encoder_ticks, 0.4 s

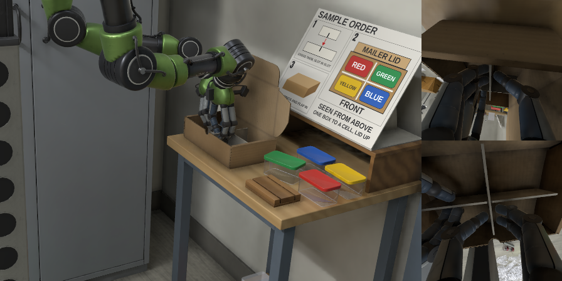R joints -10 6 86 33 -86 99, 495 -103 50, 0 -11 -99, 2 -99 11, 12, tips 0 -15 144, 12 15 146, -12 15 146. L joints -21 7 80 15 -44 -157, 525 -39 49, -10 -48 -87, 100 -5 -8, 7, tips 0 12 145, 12 -12 146, -12 -11 145. Torso joints 735. Base. Camera -434 -1483 706, 50 78 -38, 85 -52 7
1933,2116,3026,2423,1066,3170,12,0,-15,144,12,15,146,-12,15,146,1813,2125,2954,2215,1546,262,7,0,12,145,12,-12,146,-12,-11,145,735,0,0,2048

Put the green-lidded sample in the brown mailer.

1930,2116,3054,2418,1044,3190,21,0,-22,146,12,15,146,-12,16,146,1818,2116,2988,2210,1521,268,8,0,12,145,12,-12,146,-12,-15,146,735,0,0,2048
